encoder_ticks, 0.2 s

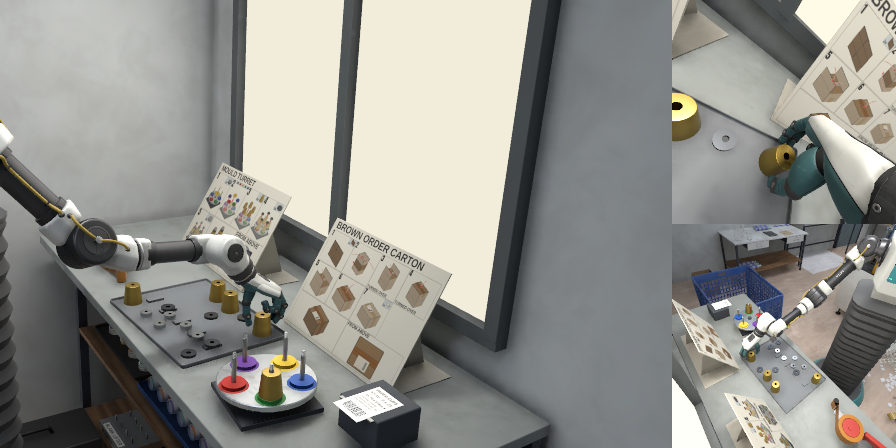R joints 25 28 54 14 -47 19, 525 -529 43, -1 1 -100, 87 -50 -1, 52, tips 15 14 124, 24 80 126, 6 80 126, -10 40 66, -21 39 59. Torso joints 438. Base. Camera -797 -1441 827, 83 46 -31, 50 -86 7
2334,2363,2660,2207,1512,2261,52,15,14,124,24,80,126,6,80,126,-10,40,66,-21,39,59,438,0,0,2048

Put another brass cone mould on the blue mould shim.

2336,2363,2655,2207,1515,2259,51,15,13,124,24,80,126,6,81,126,-10,40,65,-21,39,59,438,0,0,2048
